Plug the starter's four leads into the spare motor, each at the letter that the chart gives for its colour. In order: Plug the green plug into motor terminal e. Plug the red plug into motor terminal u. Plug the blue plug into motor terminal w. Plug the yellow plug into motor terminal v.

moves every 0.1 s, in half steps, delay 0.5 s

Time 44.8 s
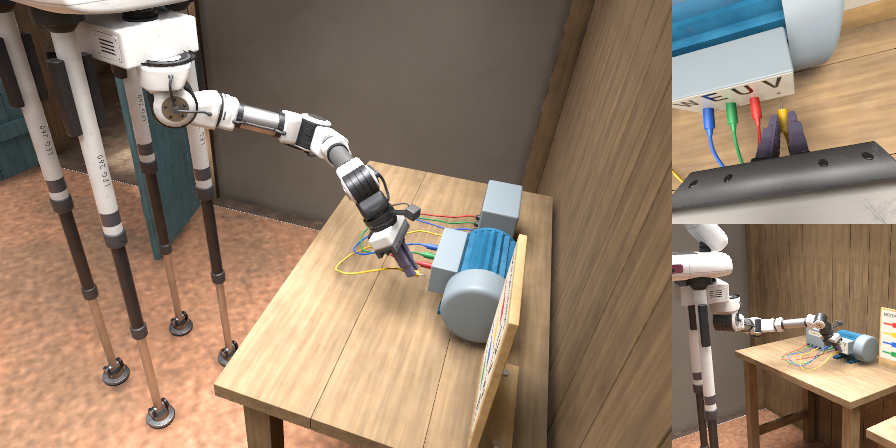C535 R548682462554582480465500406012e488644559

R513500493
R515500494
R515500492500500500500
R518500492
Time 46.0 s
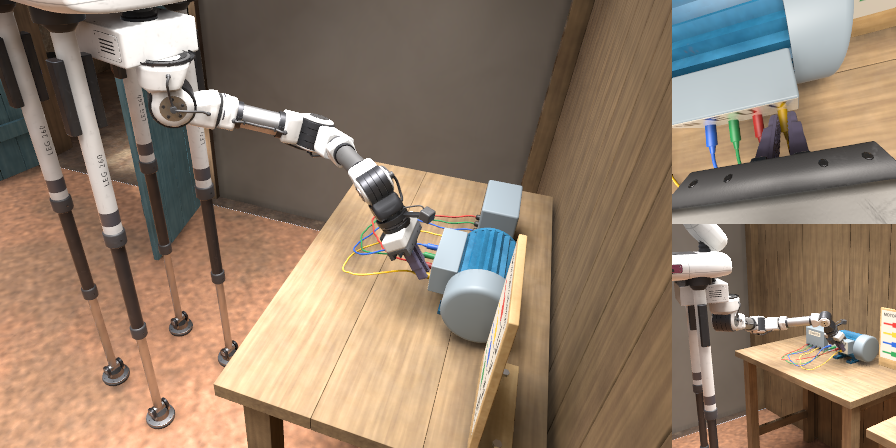C535 R554682460552583481466500406012e490642554

hold
R498500499
hold
hold
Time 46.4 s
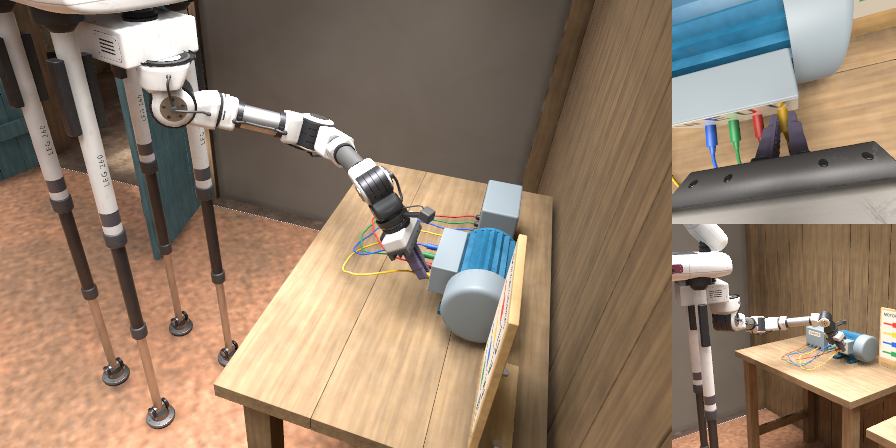C535 R554682460553583481466500406012e490642555

R497500501500500500512
hold
hold
hold
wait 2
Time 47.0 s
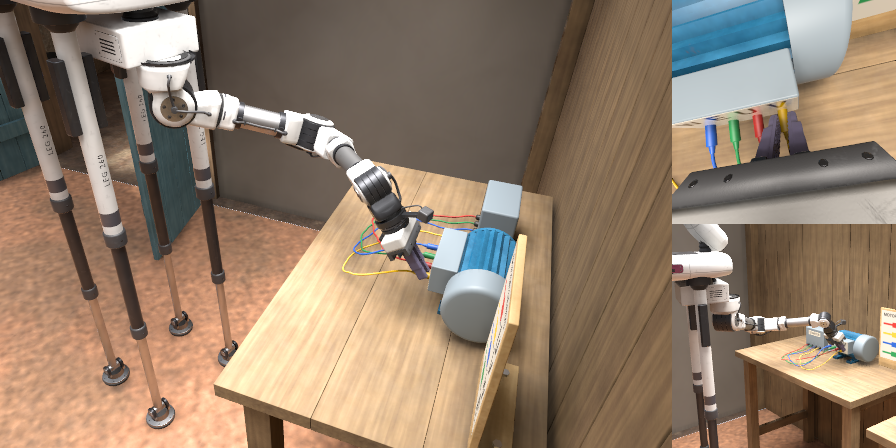C535 R554682460554582480466500406012e490643555

R495488502
R486468504
R474446511
R458430518
R446424520500500500540
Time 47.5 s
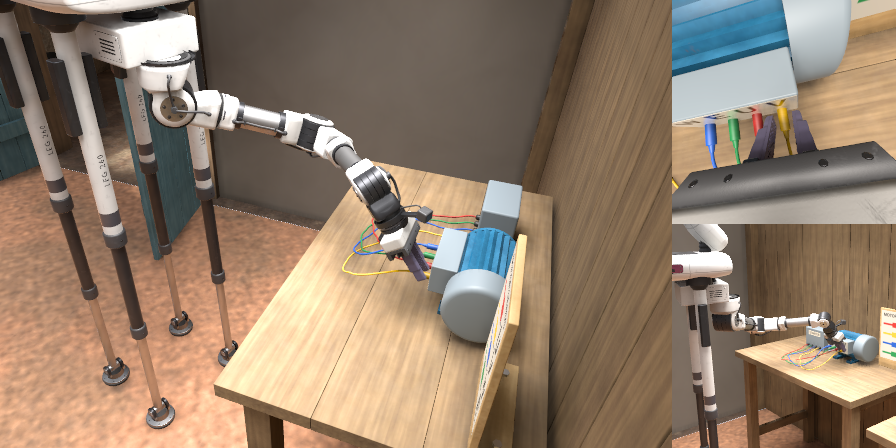C535 R554682460554582480465500406024e490643555

R437426523500500500540
R440434522500500500540
R448446520502500501540
R460460515502500501532
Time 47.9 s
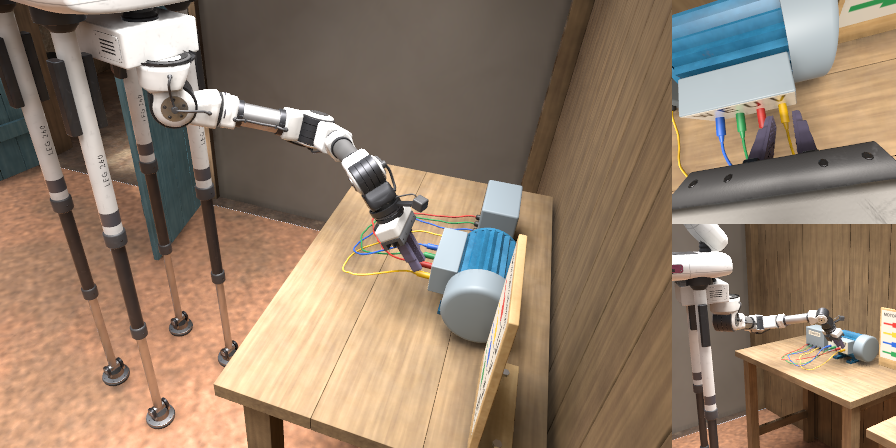C535 R548672462554582480466500406024e490639558

R474474511
R485486506
hold
hold
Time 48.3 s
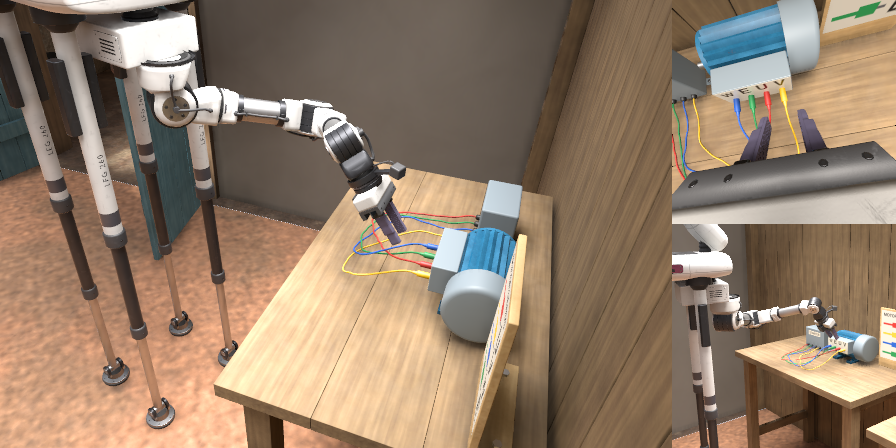C535 R536658466554582480465500406053e490634564

R500500500
hold
hold
hold
